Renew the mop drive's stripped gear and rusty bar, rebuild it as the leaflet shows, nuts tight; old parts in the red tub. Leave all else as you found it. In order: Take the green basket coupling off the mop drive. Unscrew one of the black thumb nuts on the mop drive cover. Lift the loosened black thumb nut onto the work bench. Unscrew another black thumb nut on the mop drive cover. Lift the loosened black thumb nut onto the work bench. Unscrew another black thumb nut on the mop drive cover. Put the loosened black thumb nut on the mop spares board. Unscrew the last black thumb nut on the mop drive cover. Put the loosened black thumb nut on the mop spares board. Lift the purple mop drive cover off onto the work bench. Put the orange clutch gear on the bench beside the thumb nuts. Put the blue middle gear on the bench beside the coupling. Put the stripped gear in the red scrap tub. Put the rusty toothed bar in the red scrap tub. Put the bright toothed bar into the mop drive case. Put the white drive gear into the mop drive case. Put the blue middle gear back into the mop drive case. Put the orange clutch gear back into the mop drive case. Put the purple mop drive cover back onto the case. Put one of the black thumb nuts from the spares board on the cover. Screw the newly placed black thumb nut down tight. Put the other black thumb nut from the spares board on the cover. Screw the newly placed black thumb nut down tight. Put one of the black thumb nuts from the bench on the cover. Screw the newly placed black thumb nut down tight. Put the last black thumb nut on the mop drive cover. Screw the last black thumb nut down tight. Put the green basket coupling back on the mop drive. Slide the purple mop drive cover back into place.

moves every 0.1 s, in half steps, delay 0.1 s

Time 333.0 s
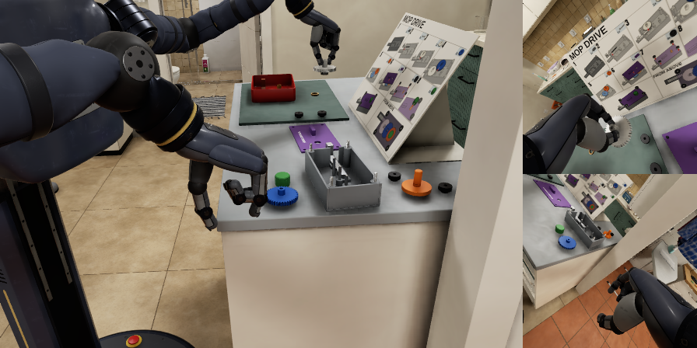C526 R486568358500600500590500543027t515517624i515575625m506543574r490541566l479539559e412518286 L538559536500600500403500476002t517466624i516443625m506455563r490457556l478459551e442541549

L498482480500502500500
L496480448500504500500
L493484416500504500500
L491490396500506500500
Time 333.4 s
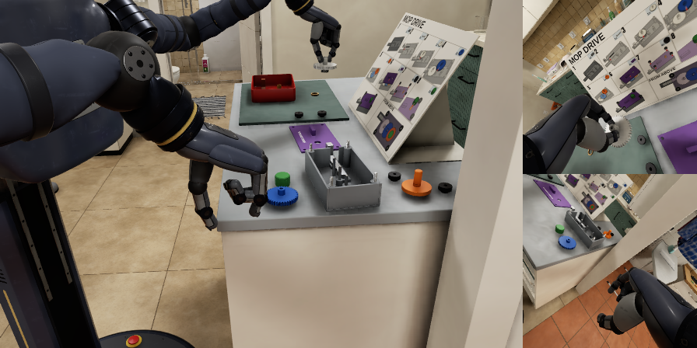C526 R486568358500600500590500543027t515517624i515575625m506543574r490541566l479539559e412518286 L538555528500600499402500478002t517466624i516443625m506455563r490457556l478459551e445538549

L490498384500508502500
L490500380500510502500
L490500380500512500500
L490500380500512500500
